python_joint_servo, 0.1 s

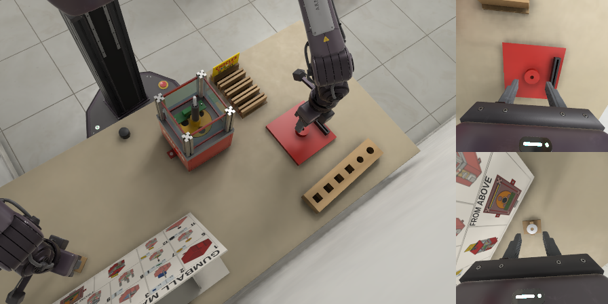R joints 93 56 -124 70 -60 12 -15, 513 -455 868, 0 0 -100, -85 -53 0, 44. L joints 91 24 -125 53 -61 21 -59, 616 270 878, 0 0 -100, 6 100 0, 56. Torso joints 789. Base. Camera 767 -237 1783, -23 27 -93, 64 77 7
right.servo_j([1.623, 0.976, -2.171, 1.222, -1.045, 0.206, -0.261])
right.gripper.move(0.044)
left.servo_j([1.581, 0.417, -2.185, 0.919, -1.065, 0.358, -1.033])
left.gripper.move(0.056)
torso.move(0.789)
base.move(0.000, 0.000, 0.000)

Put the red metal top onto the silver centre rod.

right.servo_j([1.623, 0.975, -2.171, 1.222, -1.045, 0.206, -0.261])
left.servo_j([1.532, 0.397, -2.188, 0.869, -1.035, 0.363, -1.036])
